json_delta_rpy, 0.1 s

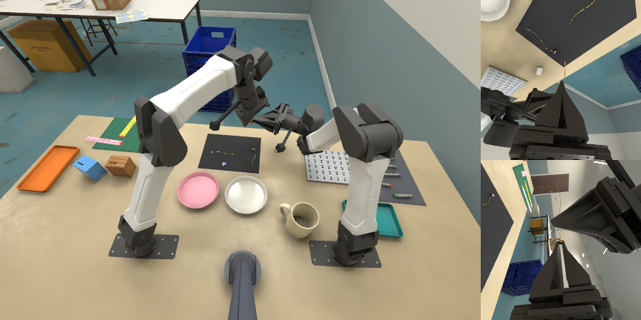R 454 -32 165, 34 93 12, -16 -6 98, 6. L 429 7 166, 30 -24 -92, 84 53 13, 0. Camera -86 3 638, 61 2 -80, 4 -100 0

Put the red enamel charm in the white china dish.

{"right": {"grip": 0.04}}
